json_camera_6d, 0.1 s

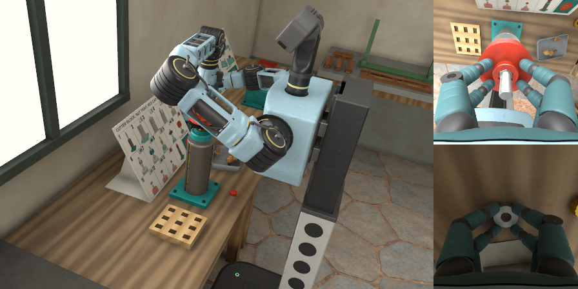R -155 -53 1815, -11 84 53, 85 36 -39, 15, tips 19 -16 130, 19 16 130, -19 15 129, -19 -15 130. L -41 -131 1297, -11 84 53, 29 -48 83, 37, tips 19 27 130, 19 -26 130, -19 -26 130, -19 25 130. Base. Camera 954, 11 -84 -53
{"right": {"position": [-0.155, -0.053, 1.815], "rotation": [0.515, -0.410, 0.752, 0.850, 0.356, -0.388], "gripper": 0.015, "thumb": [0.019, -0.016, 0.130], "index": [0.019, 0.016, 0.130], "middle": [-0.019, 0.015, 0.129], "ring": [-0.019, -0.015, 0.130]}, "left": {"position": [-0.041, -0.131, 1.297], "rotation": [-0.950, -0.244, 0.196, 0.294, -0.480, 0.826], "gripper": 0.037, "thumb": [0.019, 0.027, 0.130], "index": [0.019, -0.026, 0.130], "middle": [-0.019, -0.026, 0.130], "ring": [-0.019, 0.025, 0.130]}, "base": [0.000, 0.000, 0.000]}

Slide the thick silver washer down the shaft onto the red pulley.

{"right": {"position": [-0.155, -0.053, 1.815], "rotation": [0.515, -0.410, 0.753, 0.850, 0.356, -0.388], "gripper": 0.000, "thumb": [0.019, -0.012, 0.130], "index": [0.019, 0.009, 0.129], "middle": [-0.019, 0.010, 0.129], "ring": [-0.019, -0.010, 0.129]}, "left": {"position": [-0.040, -0.135, 1.294], "rotation": [-0.950, -0.245, 0.196, 0.295, -0.480, 0.826], "gripper": 0.043, "thumb": [0.019, 0.027, 0.131], "index": [0.019, -0.032, 0.131], "middle": [-0.019, -0.030, 0.131], "ring": [-0.019, 0.032, 0.131]}, "base": [0.000, 0.000, 0.000]}
